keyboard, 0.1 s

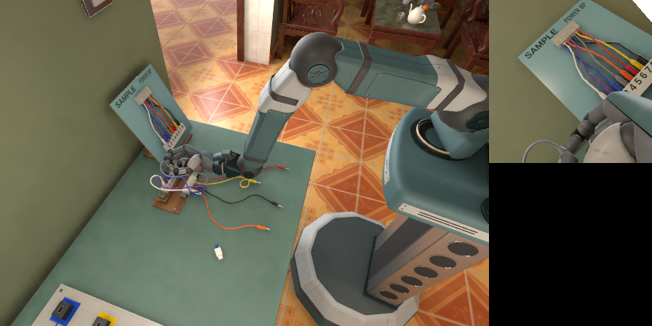R -215 624 480, -84 4 -54, -54 0 84, 0, tips 19 37 107, 19 54 108, 6 45 62. Base. Camera 704, 1 78 62, 100 -1 0

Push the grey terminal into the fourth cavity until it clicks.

> a2 f1 s2 thumb -1 -1 1 index 0 1 1
